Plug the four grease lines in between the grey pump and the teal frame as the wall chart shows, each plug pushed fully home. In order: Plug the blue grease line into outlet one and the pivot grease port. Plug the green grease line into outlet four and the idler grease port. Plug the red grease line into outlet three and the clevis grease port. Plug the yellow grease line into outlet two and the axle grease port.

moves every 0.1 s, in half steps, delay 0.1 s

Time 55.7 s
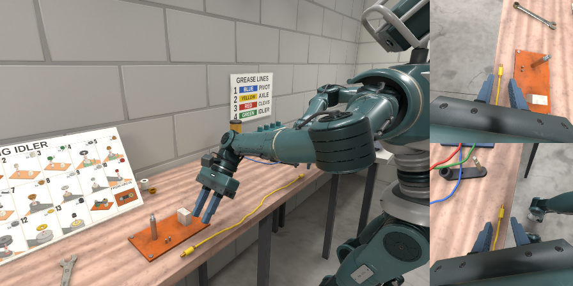C517 R588597478519586547592500462038e622529509 L489592383455581463436500577030e551529340

R503516508 L495520496500502500500
R505528513500502500500 L489536490500504500500
R507538519 L484550486500504500500
R508542521498502499500 L479554484499504502500
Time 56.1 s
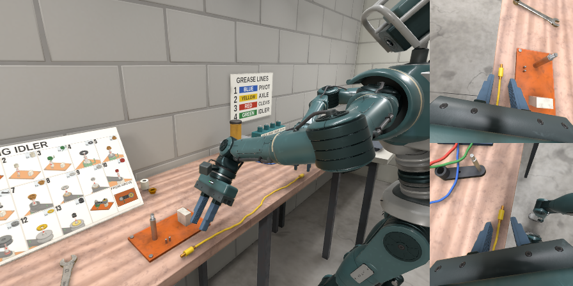C517 R589602480520586547592500461038e623531510 L487598381455581463437500578030e550529341

R508540521 L477554483499504502500
R507538519 L479548484500504500500
R505532513 L484540486
R505522509 L489528490
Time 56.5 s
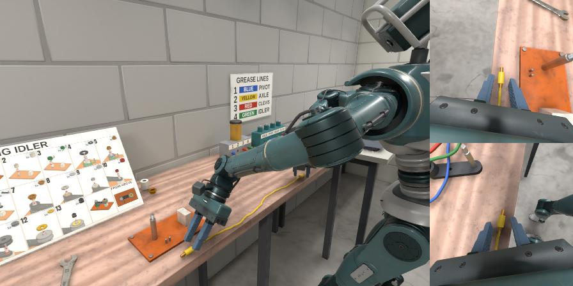C517 R591610485520587546592500460038e625535512 L483609377453581464439500579030e547528343

R502514505 L494518495
hold
Le494496504
hold
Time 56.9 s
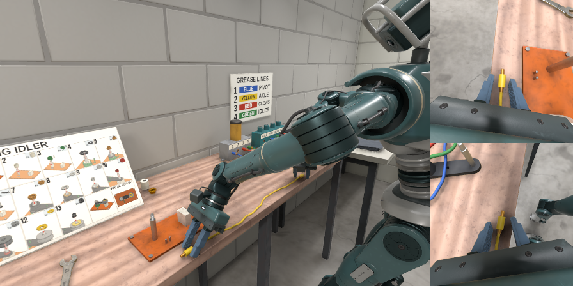C517 R591612485520587546592500460038e625536513 L482612376453581464439500579030e545527345

R501508503500500500462 L499502502500500500470
hold
hold
hold
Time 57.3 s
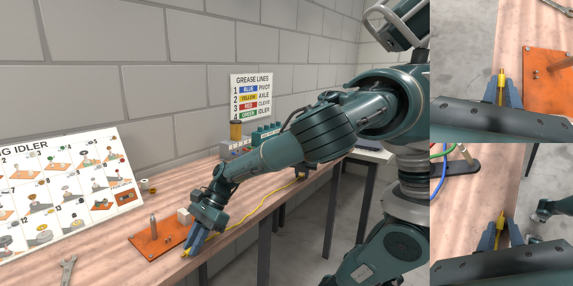C517 R591612485520587546592500460022e625536513 L482612376453581464439500579014e545527346

hold
hold
R500504504 L498496504
R501494507 L500482509
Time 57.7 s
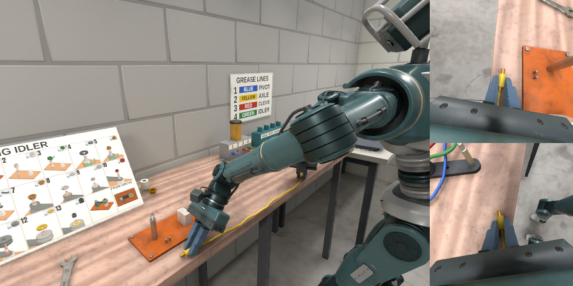C517 R591612485520587546592500460013e625536513 L482612377453581464439500579012e545527346

R499474511500498500500 L504456515500504500500
R499448513500492500500 L509428524500510500500
R500432513500488500500 L511408529500514500500
R500424515501486498500 L511400534500516500500
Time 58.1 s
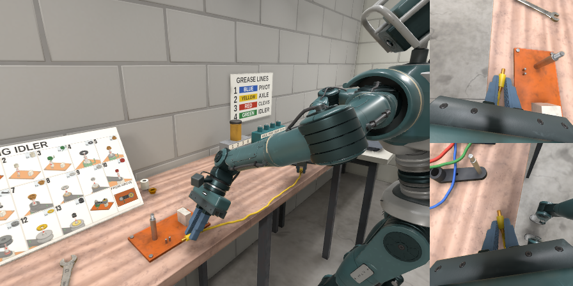C517 R591604487518587546593500464013e626532515 L483601381451581467443500582012e548527343

R499422517501484498500 L512398536500518500500
R499422517500484500500 L513398539498520499500e514508489
R498420519500484500500e517424515 L514398546498520499500
R499422522501484498500e518414508 L517404554500520500500
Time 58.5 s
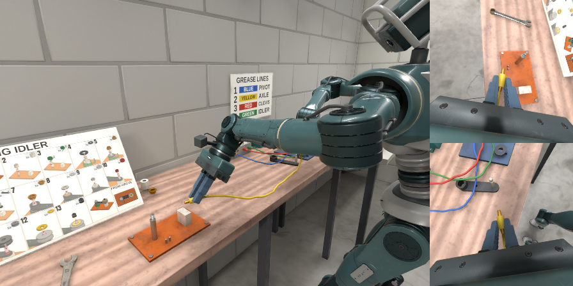C517 R591587491512587548597500475013e629521520 L486578389447581474456500590012e553527339

R497424525501484498500e525414507 L520414562500520500500
R496424531500484500500e533426513 L523420573500520500500
R496428538500484500500e539446520 L526432581500520500500
R495432544500484500500e542458524 L529446593500520500500
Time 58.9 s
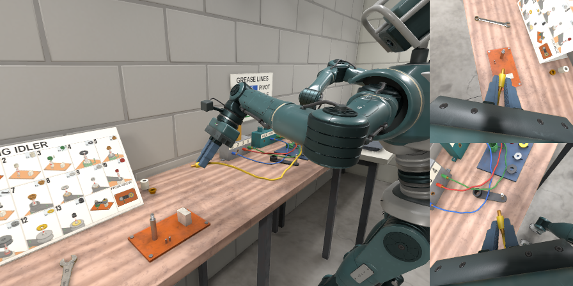C517 R590571497506587550599500487013e635504522 L491560403444581482470500595012e548527342

R496438551500484500500 L531464598501520498500
R494444559500482500500 L533478604501520498500
R493456567500482500500 L534488606500520500500
R493466572500484500500 L534496606500520500500
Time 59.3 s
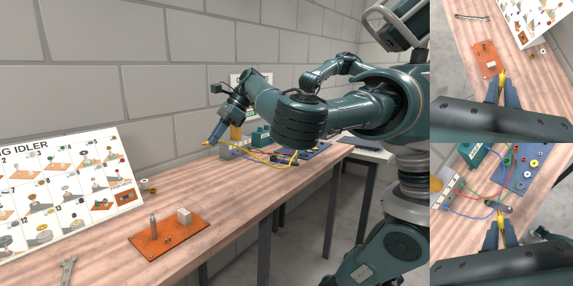C517 R589557508500587550600500500013e644496528 L498552424442581490484500599012e538523354

R493474576500484500500 L535500609500520500500
R491484580500484500500 L535502609500520500500
R492492583500484500500 L535500609502522501500e469480585
R492498583500484500500 L536500607503522499500e476478584
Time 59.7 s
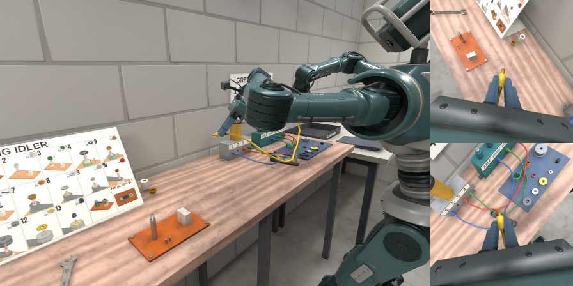C517 R588553525494587549599500512013e654495534 L505552448441581499499501600012e528519372

R493500581500482500500 L537500605501520498500
R493500581500482500500e537522524 L535500605500520500500
R493502581500484500500 L534500606500520500500
R493500581502484501500 L536500607500520500500
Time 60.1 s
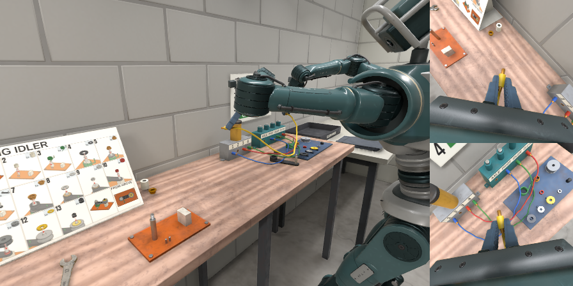C517 R586553543488587548597499525013e663498539 L513552471442581508515501599012e524515392

R493500581502484501500 L536500607502520501500
R492500583499484502500 L536500607502522501500
R491502582499482502500 L534500606501522498500e516490585
R492502583500482500500 L536500607501520498500e522488585
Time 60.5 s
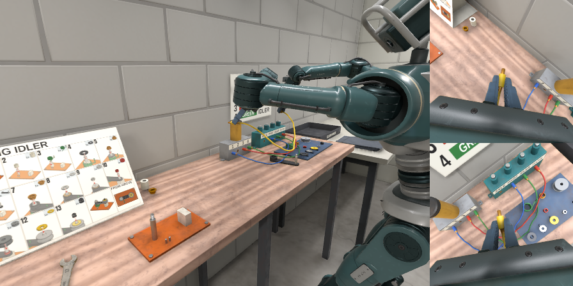C517 R585552561482587546593500536013e669502543 L521552494444581517530501596012e525514412

R494508579500484500500 L534500606502520501500
R493516576500484500500 L534500606502520501500
R492530569502482501500 L534502606500520500500
R494544561502482501500 L535504605500522500500
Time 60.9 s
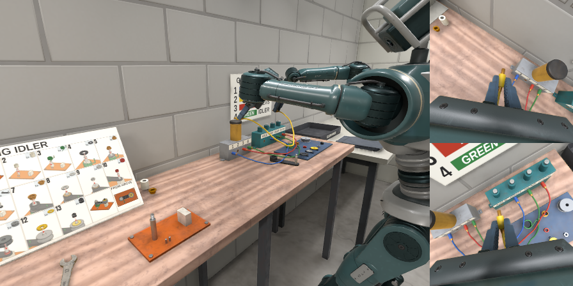C517 R583555578477587543588500548013e671507544 L529552517447581525543500590012e530513431

R495558544500484500500 L534516602502522501500
R497570525500484500500 L529532593502520501500
R497578512500484500500 L522556576502520501500
R499582506499484502500 L515582553500522500500
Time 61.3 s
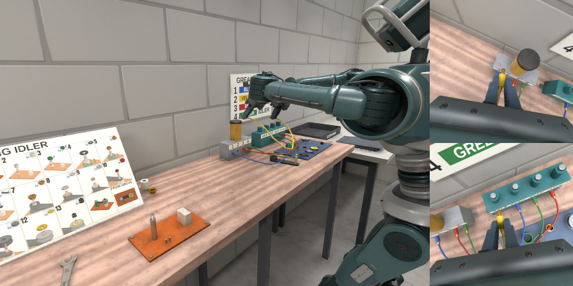C517 R582569586471587540581499559013e670514546 L536558538451581533556501583012e540515447

R499580502499484502500 L504600530500520500500
R500580500500484500500 L499608513502520501500
R498580499500486500500 L496612503502516501500
R497576501500490500500 L496610500500510500500
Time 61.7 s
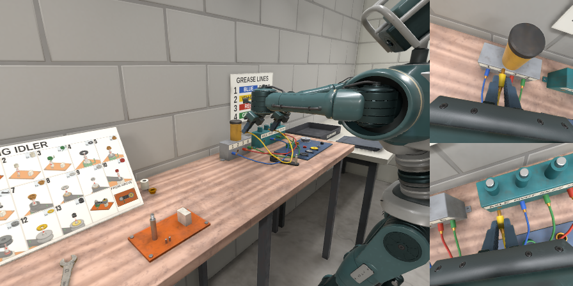C517 R582586587466587536573500568013e671524547 L537579544456581540568501573012e542526450

R497570501e489530495 L497602501500506500500
R500558500500498500500e486522496 L499588502
R500544500 L498570499
R498528499 L498546499
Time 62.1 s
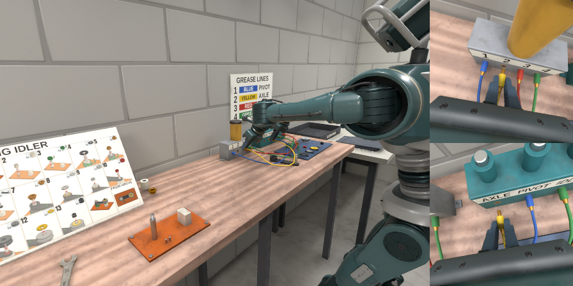C517 R582600588465587535571500571013e669531546 L537600545458581541571500571012e543537450

R500516500 L500524500
hold
hold
R500498500
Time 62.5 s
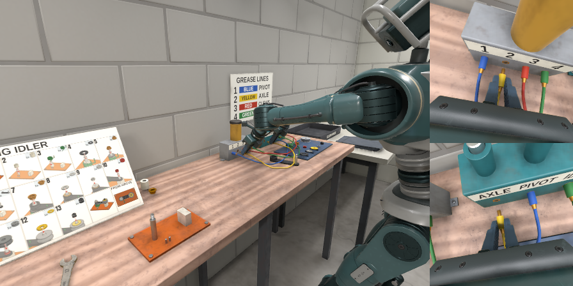C517 R582603588465587535571500571013e668533545 L537605545458581542571500571012e544540451

hold
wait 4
R496498505 L496498505499502497500
R491498509 L493496510499504497500
R486500511 L490496513
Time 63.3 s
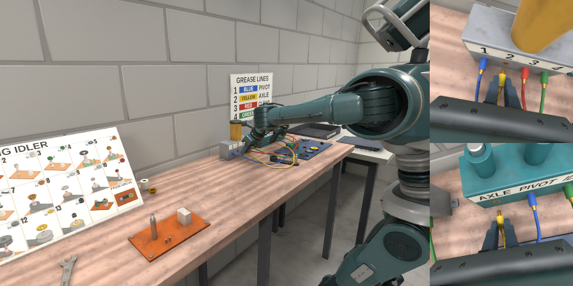C517 R581603588465587535571500571013e668533545 L536604545459581542572500570012e544540451

R484500515500498500500 L487498514500502500500
R483500518 L484500515
R481500518 L483500517502500501500
R481500518502500501500 L480500519503500504500
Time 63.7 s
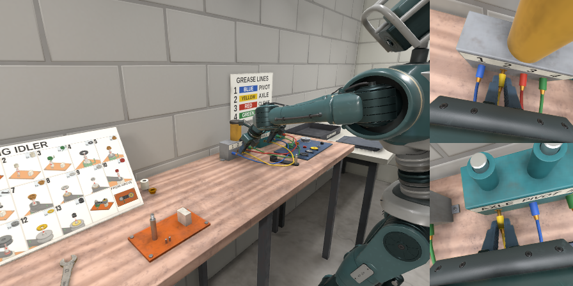C517 R578603592465587535570500571013e664534544 L534604548460582542572500569012e546540453

R479500521505500504500 L476500524504500506500
R476500524 L473500525506500507500
R472500527506500507500 L471500529
R476500524 L476500522506502505500
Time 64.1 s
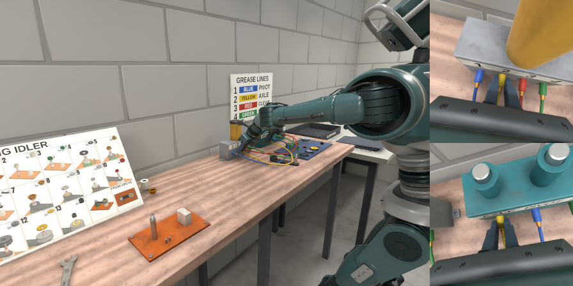C517 R576603593465587535571500571013e659536541 L532604550459581541572501569012e549541455

hold
R483498517 L483500517505502503500
R490498511505500504500 L489500508504502502500
R498498504501500503500 L496498503502502501500
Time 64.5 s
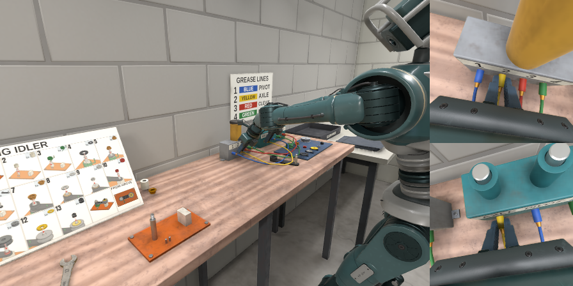C517 R576603593465587535571500571013e658537541 L532604550459581542572501569012e549541455

R504498497 L502498496501502498500
R504498497500500500500 L502498496
hold
R502498496500500500500
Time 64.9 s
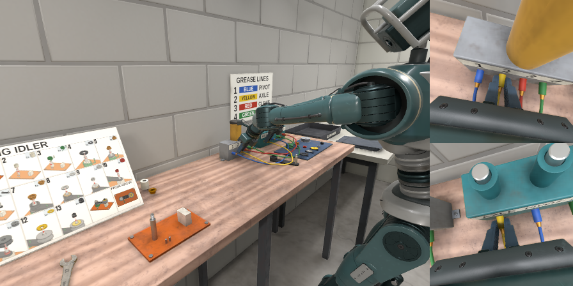C517 R576603593465587535571500571013e660535542 L532604550460581542573500569012e547540454

hold
R504498497
R504498497500500500517 L502498496499500502518
hold
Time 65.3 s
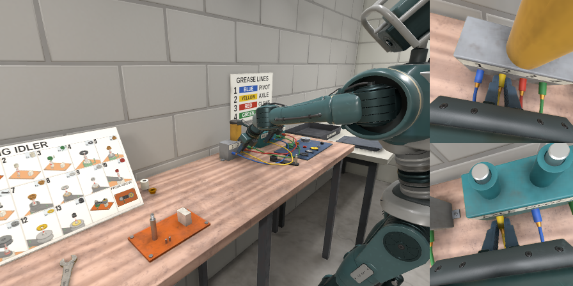C517 R576603593464587535571500571014e660535542 L532604550460581542573500569012e547540454

hold
hold
R500498500 L501500498
R504488495 L507490494
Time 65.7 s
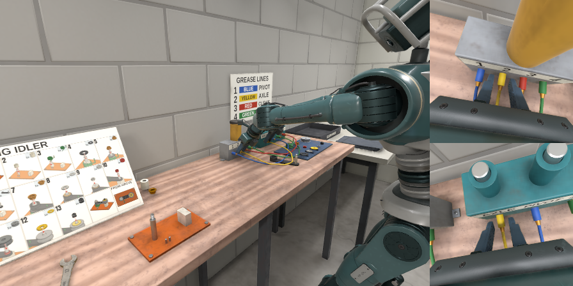C517 R576603593464587535571500571030e661535542 L532604549460581542573500569030e547540454

R512474488 L513476486e485480491
R524452476 L526454472e472464480
R537434464 L538438460e465460471
R544428457 L549432452
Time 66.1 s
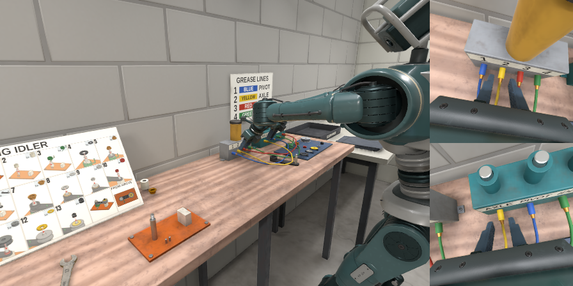C517 R580595589464586536571500571030e666531545 L537597545459581542573501569030e544536451

R545434455 L550438450
R537452464 L537454462
R522472477 L522474477
R510490489 L511490490
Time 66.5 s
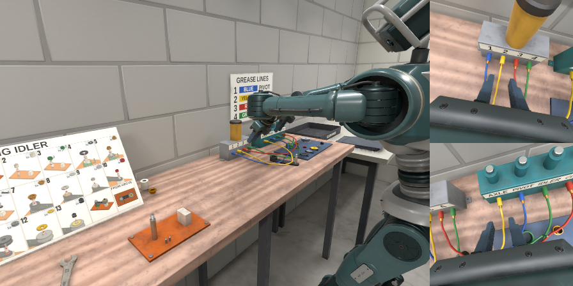C517 R588583581464586536571500571030e680522548 L545585536459581542573500569030e538529445

hold
hold
hold
L500500500
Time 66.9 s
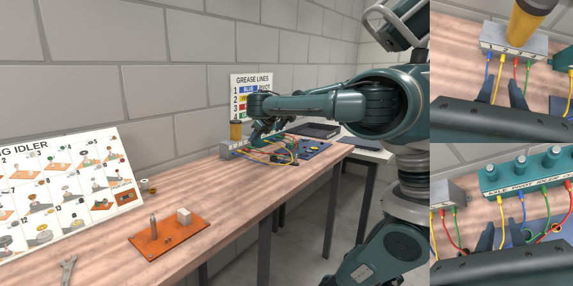C517 R589582580464586535571500571030e681521548 L546584535459581542573501569030e537528444

hold
hold
hold
hold
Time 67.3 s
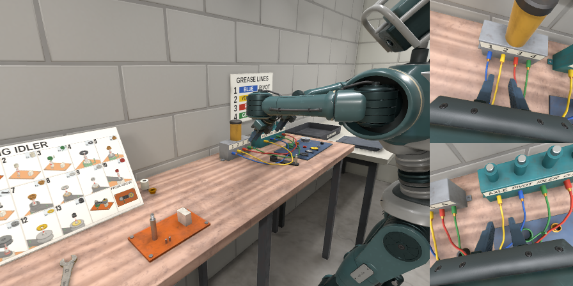C517 R589582580464587535571500571030e681521548 L546584535460581542573501569030e537528444

done
